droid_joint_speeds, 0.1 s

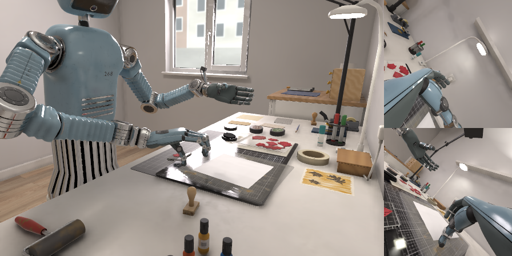R joints 54 53 -83 119 -34 -43 100, 511 25 66, 36 28 -89, 70 54 46, 58, tips 16 52 128, 25 126 128, 6 126 127, -11 127 122, -28 130 106. L joints -4 40 22 117 83 -29 68, 529 323 258, 42 -90 14, -90 -40 15, 108, tips 16 -23 126, 25 -155 127, 7 -155 127, -11 -156 122, -28 -156 103. Torso joints 341. Camera 898 -661 371, -48 84 -26, 87 50 2

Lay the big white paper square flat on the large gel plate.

[0.23, 0.38, 0.00, 0.60, 0.40, -0.21, -0.18, 0.46, 0.000, 0.000, 0.000, 0.000, 0.000, 0.000, 0.000, 0.000, 0.000, 0.000, 0.000, 0.000, 0.000, 0.000, 0.000, -0.01, 0.00, 0.00, 0.01, 0.00, 0.00, 0.00, 0.00, 0.000, 0.000, 0.000, 0.000, 0.000, 0.000, 0.000, 0.000, 0.000, 0.000, 0.000, 0.000, 0.000, 0.000, 0.000, 0.001]
